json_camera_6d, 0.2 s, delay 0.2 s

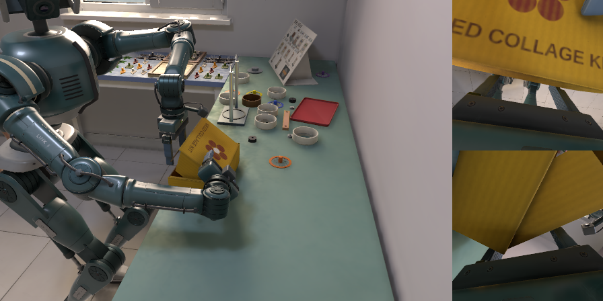R -15 44 1020, 4 -36 93, -63 -73 -26, 83. L -148 4 1083, 0 86 52, -25 50 -83, 94. Base. Camera 1415, 0 -86 -51
{"right": {"position": [-0.015, 0.044, 1.020], "rotation": [-0.773, 0.579, 0.261, -0.633, -0.730, -0.257], "gripper": 0.083}, "left": {"position": [-0.148, 0.004, 1.083], "rotation": [0.968, 0.128, -0.218, -0.253, 0.501, -0.828], "gripper": 0.094}, "base": [0.000, 0.000, 0.000]}

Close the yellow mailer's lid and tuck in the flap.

{"right": {"position": [-0.017, 0.043, 1.021], "rotation": [-0.768, 0.586, 0.258, -0.640, -0.723, -0.261], "gripper": 0.082}, "left": {"position": [-0.142, -0.002, 1.078], "rotation": [0.967, 0.089, -0.240, -0.252, 0.501, -0.828], "gripper": 0.094}, "base": [0.000, 0.000, 0.000]}
